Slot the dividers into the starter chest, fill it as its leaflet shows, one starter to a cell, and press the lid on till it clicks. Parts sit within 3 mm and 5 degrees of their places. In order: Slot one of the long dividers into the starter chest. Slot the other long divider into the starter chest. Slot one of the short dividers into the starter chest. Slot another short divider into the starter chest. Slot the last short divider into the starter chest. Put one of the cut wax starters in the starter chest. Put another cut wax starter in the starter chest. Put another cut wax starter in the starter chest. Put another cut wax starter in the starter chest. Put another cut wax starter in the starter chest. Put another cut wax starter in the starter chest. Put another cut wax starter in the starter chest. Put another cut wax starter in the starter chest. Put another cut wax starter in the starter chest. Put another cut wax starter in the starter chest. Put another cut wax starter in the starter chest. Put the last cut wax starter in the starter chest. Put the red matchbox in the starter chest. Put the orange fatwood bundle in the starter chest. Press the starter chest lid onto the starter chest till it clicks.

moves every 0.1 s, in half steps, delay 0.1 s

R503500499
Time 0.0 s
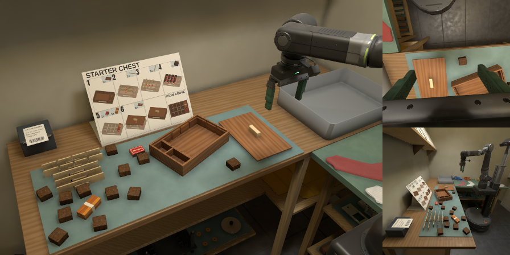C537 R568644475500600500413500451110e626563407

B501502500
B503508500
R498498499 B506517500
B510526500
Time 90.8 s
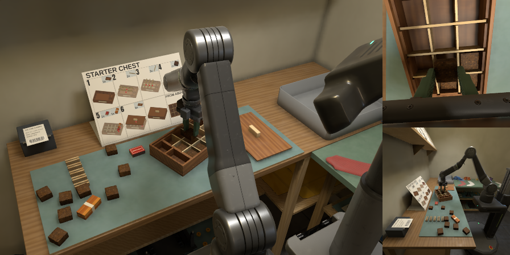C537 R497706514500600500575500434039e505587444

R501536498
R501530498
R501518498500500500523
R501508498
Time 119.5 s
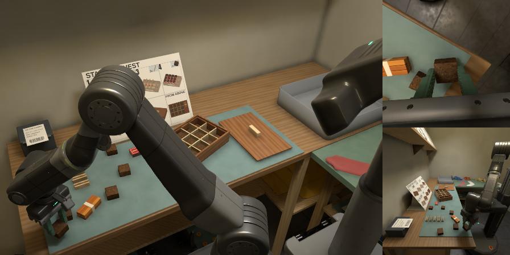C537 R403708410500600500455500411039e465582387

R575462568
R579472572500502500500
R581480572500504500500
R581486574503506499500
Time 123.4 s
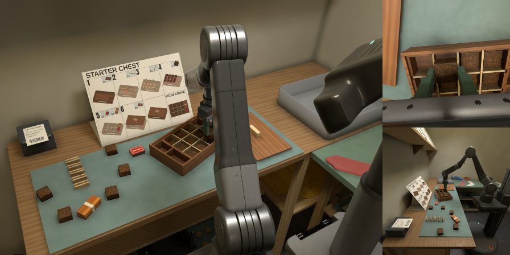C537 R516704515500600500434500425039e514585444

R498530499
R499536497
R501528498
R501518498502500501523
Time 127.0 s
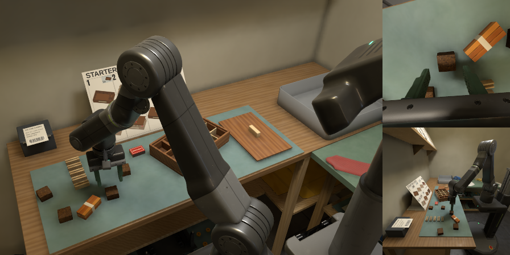C537 R431708450500600500407500464058e475580408

hold
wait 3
R504498501
hold
R504498500
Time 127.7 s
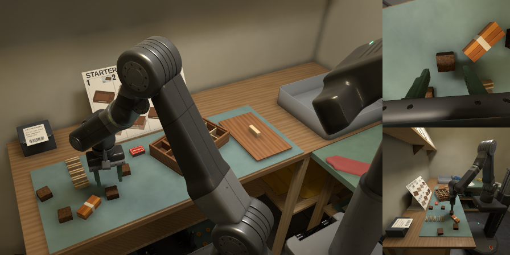C537 R431708451500600500407500464058e475580408

hold
R503498499
R503500499
R502510501
R502522501
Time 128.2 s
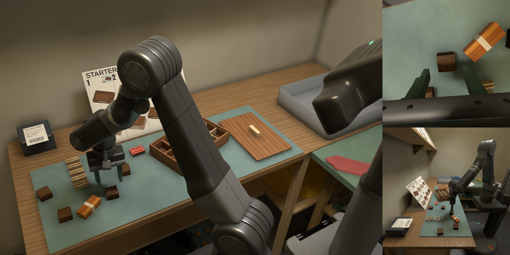C537 R431709451500600500407500464058e475581408

R500536500
R501544498
R503538499
R503522499
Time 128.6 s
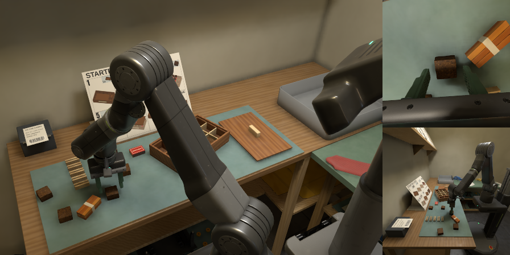C537 R431718451500600500407500464058e470585411

R503508499
hold
hold
R503498499500500500474
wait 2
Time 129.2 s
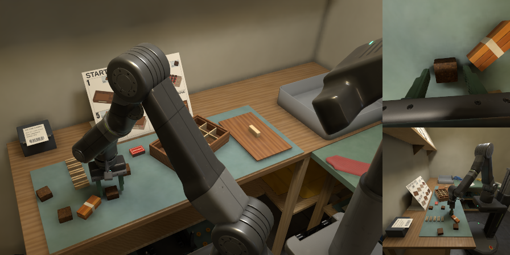C537 R431719451500600500407500464058e469586411

hold
hold
hold
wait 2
R503488499500500500490
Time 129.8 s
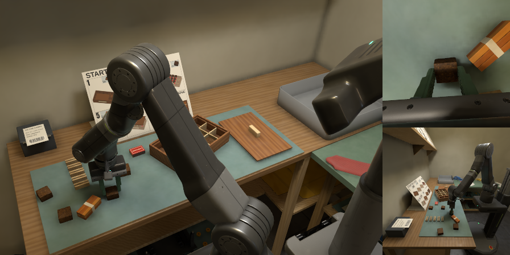C537 R431719451500600500407500464039e469586411

R504474501
R508456507500498500500
R513444516500496500500
R531444536500494500500
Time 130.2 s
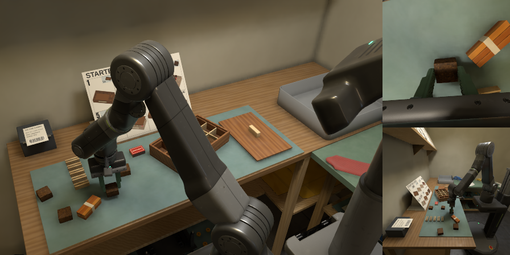C537 R432713452500600500407500463039e474581409

R547452557500492500500
R556464571500488500500
R562474578500484500500
R563482580502484501500
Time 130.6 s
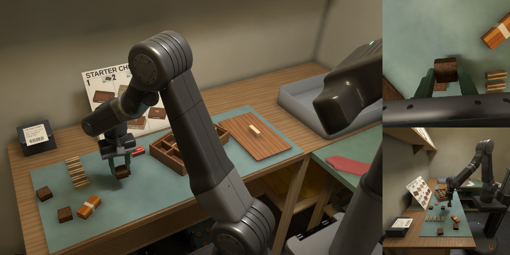C537 R442703465500600499411500455039e483578415

R563488580503482499500
R563492580501480498500
R563496580500480500500
R563500580502480501500
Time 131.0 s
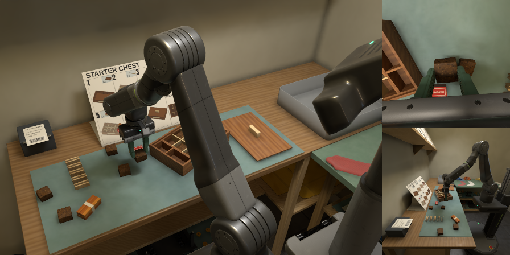C537 R454701481500600499417500445039e487579422

R564502578503480499500
R564502578501482498500
R562504578500484500500
R556506571500486500500
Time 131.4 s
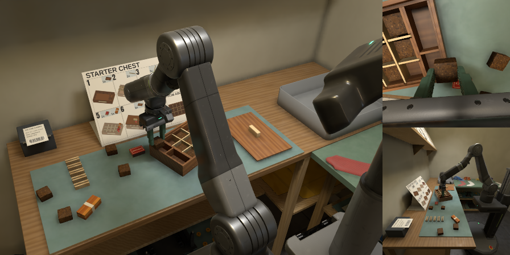C537 R470702501500600499427500432039e494584435

R548508559503488499500
R533506541503490499500
R521502523
R509500510500498500500
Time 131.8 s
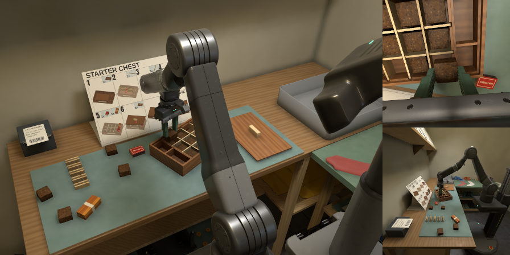C537 R479704512500600500433500426039e497588442

hold
hold
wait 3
R500498496
hold
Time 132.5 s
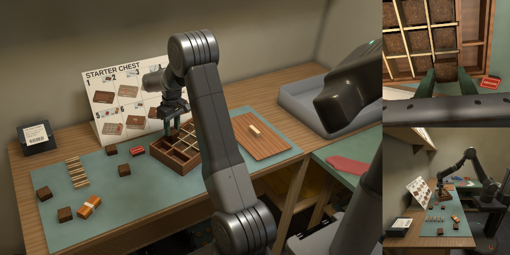C537 R479704513500600500434500425039e497588442

hold
hold
R500508500
R500518500
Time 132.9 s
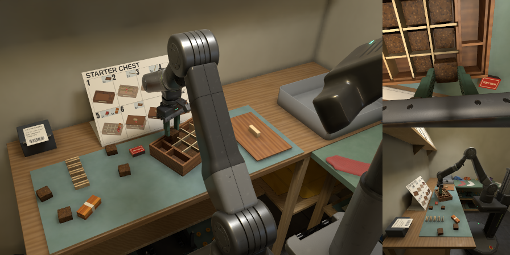C537 R479704513500600500433500425039e496588442

R501526498
R501530498
R501526498
R501518498500500500523
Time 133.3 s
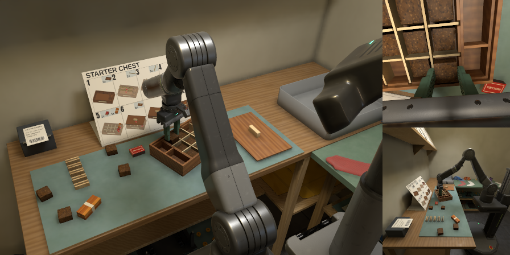C537 R479710513500600500434500425039e495591444

hold
R501500498
hold
hold
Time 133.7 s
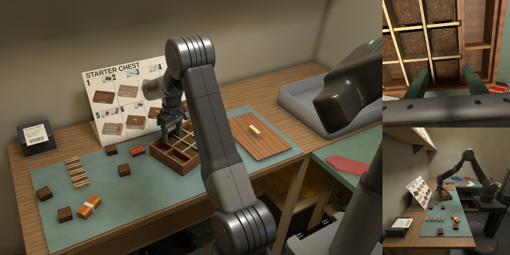C537 R479712513500600500434500425062e495592445

hold
R501498498500500500460
R501498498500500500460
R501498498502500501460
hold
R501500498500500500473
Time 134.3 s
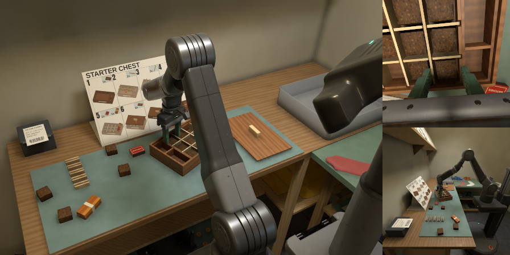C537 R479712513500600500434500425041e495592445

hold
hold
hold
hold
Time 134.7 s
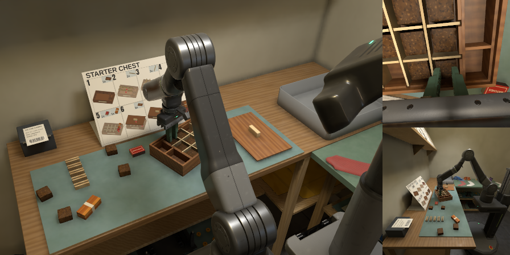C537 R479712513500600500434500425014e495592445

hold
R499502497500498500500
R498508499
R498514499
R501514498
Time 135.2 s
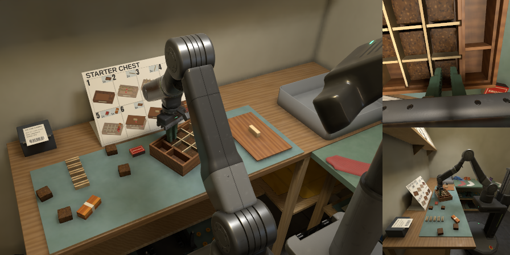C537 R479713513500600500434500425014e494593446

R501508498
R501502498
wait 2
R503502497
R504502495
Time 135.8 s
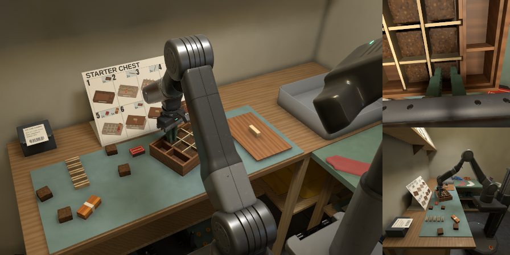C537 R479715513500600500434500425014e494593447

R504502495500502500500
hold
R501498496
R501492496
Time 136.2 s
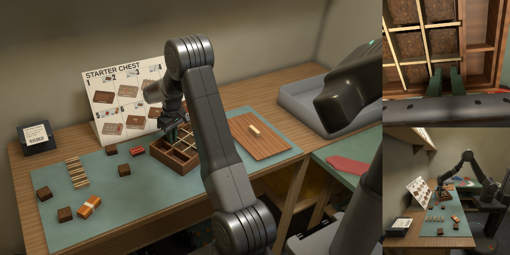C537 R479715513500600500434500425014e494593446

R501486498
R500482500
R499486502500500500540
R500492500500500500540
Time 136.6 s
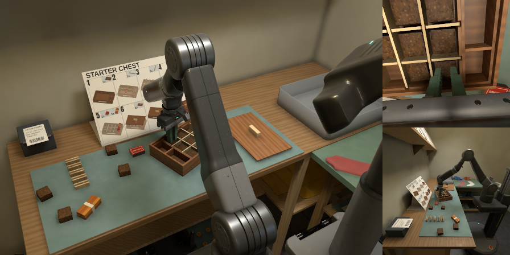C537 R479713513500600500434500425014e495592445

R501498498500500500540
R501498498500500500540
R501498498500500500540
R501498498500500500523
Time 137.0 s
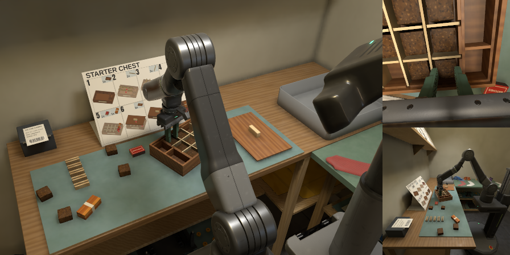C537 R479712513500600500434500425039e495592445

hold
hold
hold
hold
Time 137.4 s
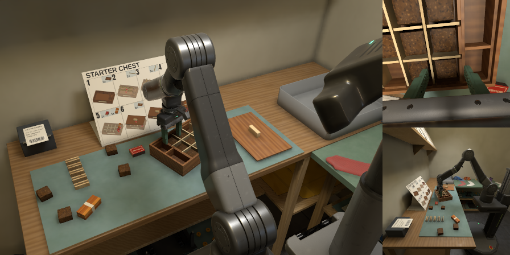C537 R479712513500600500434500425062e495592445

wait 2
R501486498500500500496
R499474497
R488468491
R475470482
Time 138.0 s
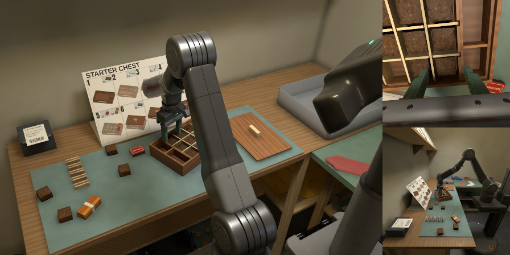C537 R479708513500600500433500425062e495591444

R451478466
R430486454
R416492446500502500500
R411494442500504500500
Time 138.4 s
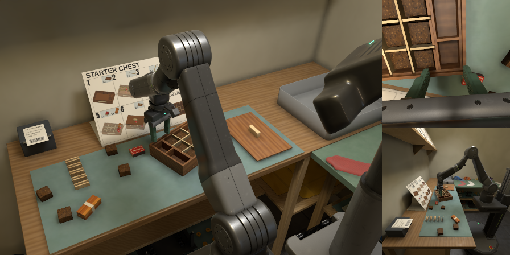C537 R466704505500600500433500425058e491587438

R409496441
R409498441500504500500
R409500441
R409500441499504502500
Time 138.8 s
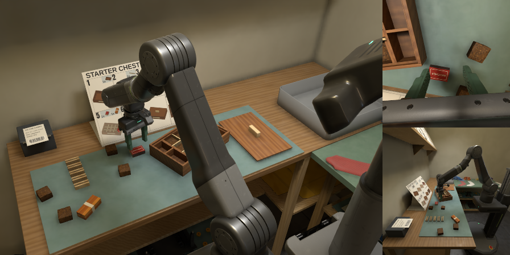C537 R443704491501600500431501428058e480587429

R409500441499504502500
R410502439499504502500
R410502439499504502500
R411502442500506500500
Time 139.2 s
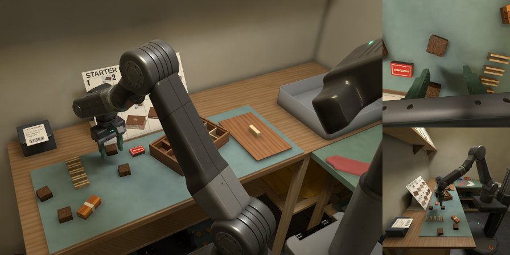C537 R425705480501600500429500430058e473589423

R411504442
R411506442499504502500
R411504442499504502500
R411504442499504502500
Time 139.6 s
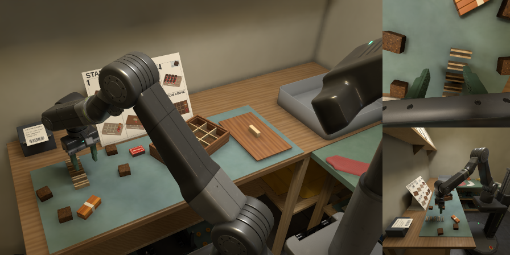C537 R405706467501600500426500432058e463593417

R409504441
R413506443500504500500
R420506447
R430506454499502502500
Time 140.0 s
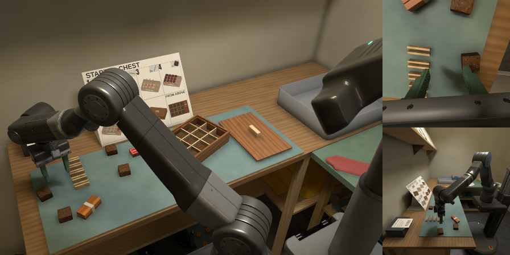C537 R385707454501600500424501434058e452600410

R453504467
R473502481
R488500491
hold
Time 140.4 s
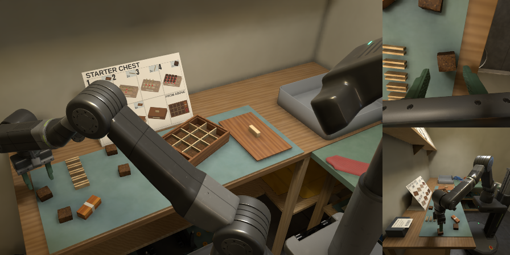C537 R375709448501600500424500435058e446606407

R503498499
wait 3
R504496501
hold
hold
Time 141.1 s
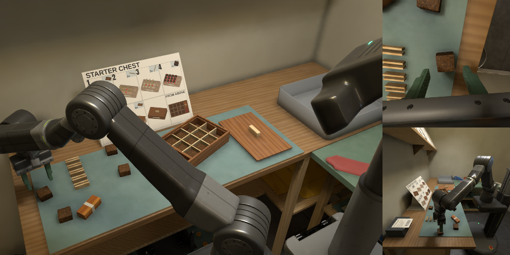C537 R375708448500600500424500435058e446606407

R504498500
hold
hold
R503510499
R503524499
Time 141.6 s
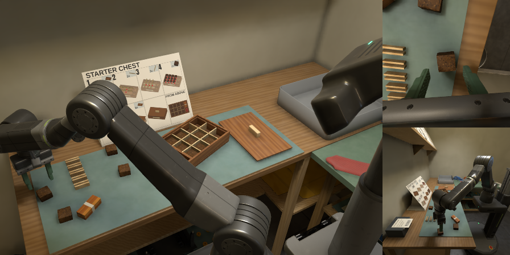C537 R375709448500600500424500435058e446606407

R503538499
R503544499
R503536499
R503522499
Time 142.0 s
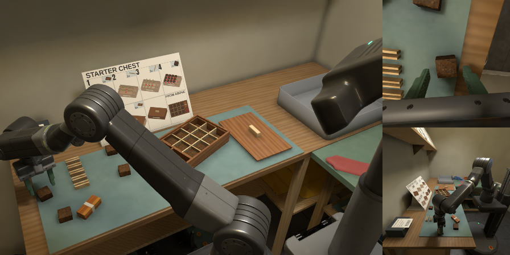C537 R375717448501600500424500435058e443610408

hold
R502500501
R502498501500500500474
hold
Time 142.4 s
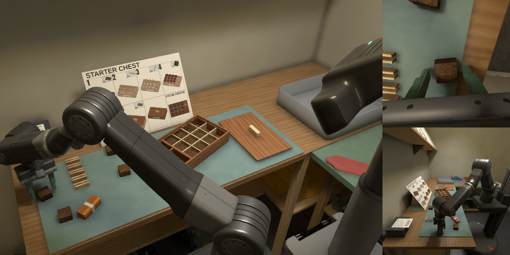C537 R375719448500600500424500435058e442611408

hold
hold
hold
hold
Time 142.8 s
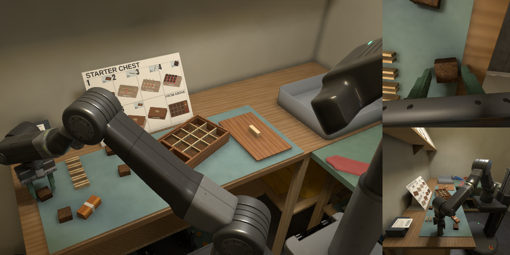C537 R375719448501600500424500435039e442611408

hold
hold
R503486499502500501490
R504470500502500501490
R512450507500500500490
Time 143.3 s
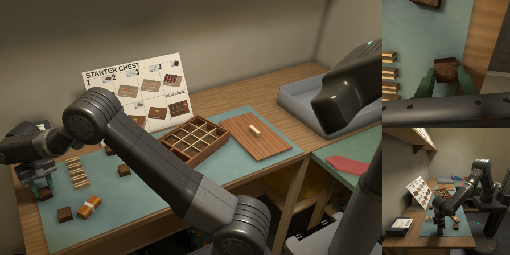C537 R375719448501600500424500435039e443610408

R526438516
R549440534
R569450548500498500500
R583462558
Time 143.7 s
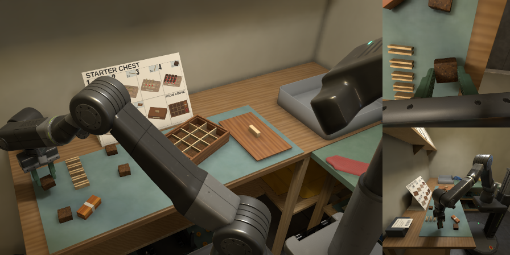C537 R383706454500600500424500435039e452600410

R588470562500498500500
R589478563500498500500
R591484563500498500500
R591488563501498498500
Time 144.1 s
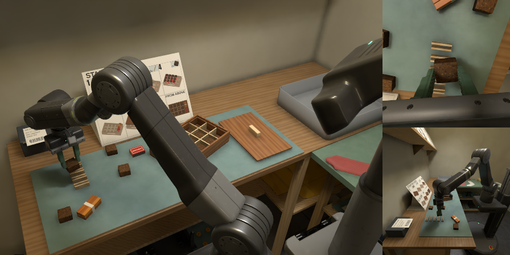C537 R399701466500600500425500434039e460594415

R591490565501496498500
R591492565
R591496563500498500500
R591496563500496500500
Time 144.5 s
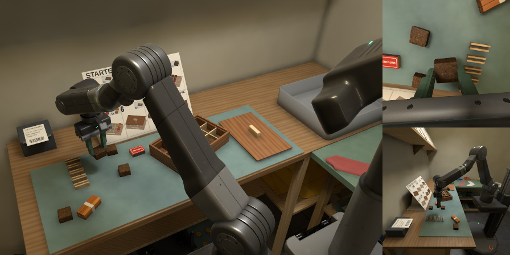C537 R419699480500600500427500432039e470589422

R591498565
R591500563503496499500
R591500563
R591500563500496500500
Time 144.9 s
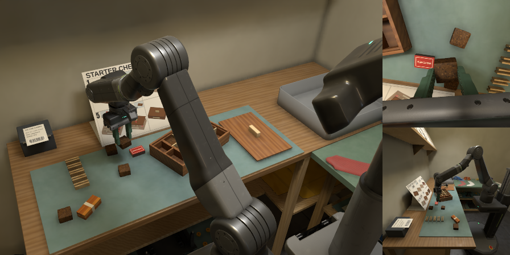C537 R439699495500600500429500430039e479588429

R591502565
R589504564500498500500
R589504563501496498500
R589504563
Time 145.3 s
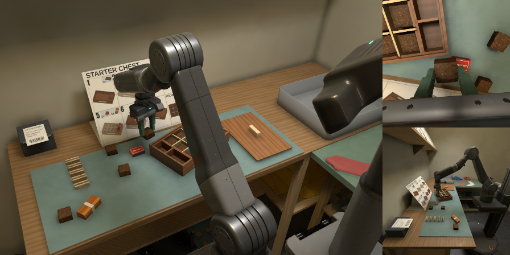C537 R461700511500600499431499428039e490590440

R589504563502498501500
R589506563502498501500
R591506563500496500500
R589506564
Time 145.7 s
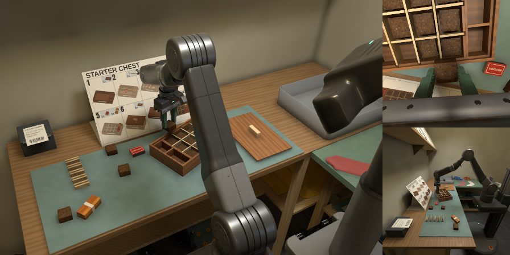C537 R481701525500600500432500426039e498594449

R587506564
R581506557503498499500
R571506549
R550504532
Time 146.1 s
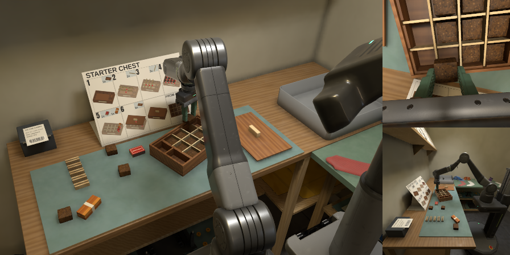C537 R500703539500600500434500425039e506600458

R529502520
R512500507
R504498500
hold
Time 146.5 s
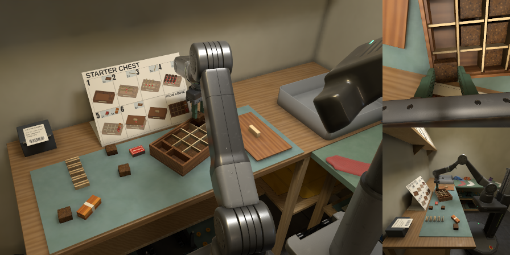C537 R505704543500600500434500425039e508602460

hold
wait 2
R497498497
R495498496
hold
